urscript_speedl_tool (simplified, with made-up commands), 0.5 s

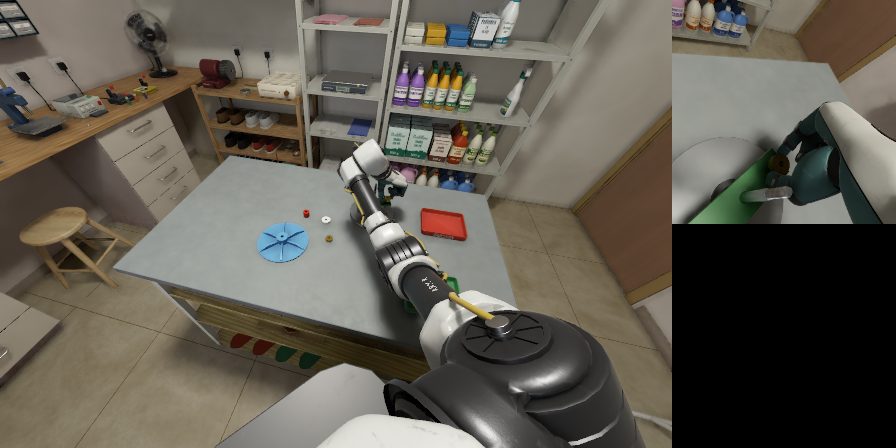R 187 539 642, 1 100 0, 89 0 45, 9, tips 15 29 125, 15 64 126, 6 43 74, -10 40 66, -22 39 59. Base. Head -33 45. Camera 1460, 1 73 69, 100 -1 0

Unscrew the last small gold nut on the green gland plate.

speedl(in_tool([0.001, 0.002, -0.003, 0.01, 0.00, -1.88]), a=5)
rq_move(255)
set_thumb([0.003, 0.032, -0.013])
set_index([0.007, -0.030, -0.013])
set_middle([0.000, 0.001, -0.009])
set_ring([0.000, 0.001, -0.009])
set_little([0.002, 0.003, -0.005])
set_base([0.000, 0.000, 0.000])
set_head([0.00, 0.00])
